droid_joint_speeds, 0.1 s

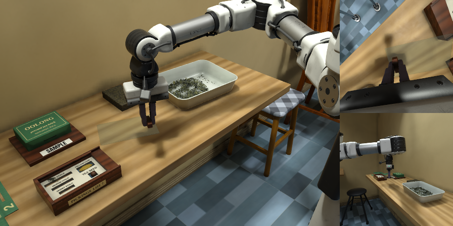R joints 18 98 -94 112 -85 85 -78, 603 278 859, 0 -2 -100, 15 99 -2, 13. Torso joints 595. Base. Camera -69 535 1375, 74 -36 -57, -44 -90 -1

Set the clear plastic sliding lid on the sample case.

[0.10, -0.02, -0.01, 0.16, -0.06, -0.01, -0.81, 1.00, 0.000, 0.000, 0.000, 0.00]
